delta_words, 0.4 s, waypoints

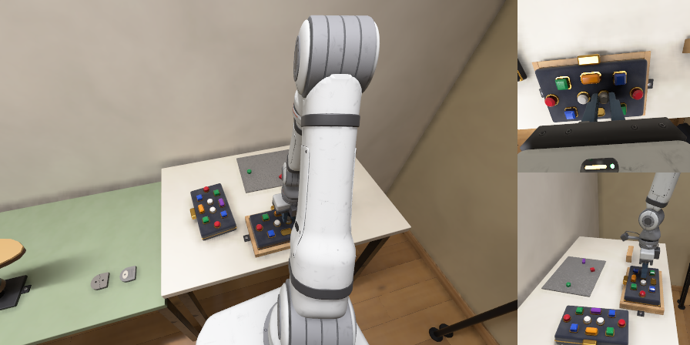R 102 709 453, 0 100 1, 96 0 26, 19. Base. Camera 778, 0 73 68, 100 0 0

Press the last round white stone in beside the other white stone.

R down 11 tipaway 0 close 18 B500500500
